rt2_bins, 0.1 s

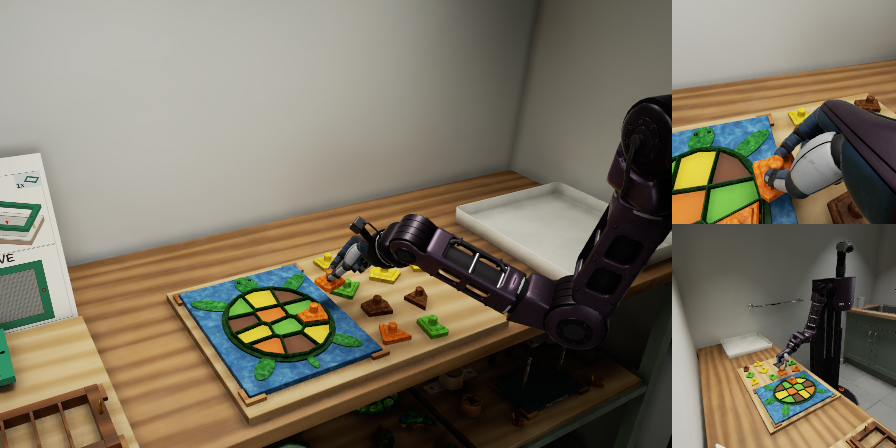R 347 -543 96, 62 -24 -75, -36 -93 0, 5, tips 12 25 104, 13 49 105, 5 37 58, -8 34 51, -18 34 46. Base. Camera 685 374 679, -31 -84 -45, -94 33 4

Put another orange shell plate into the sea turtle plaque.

0 148 130 127 129 128 127 255 128 128 128 128 128 128 128 128 128 128 128 128 128 128 128 128 128 128
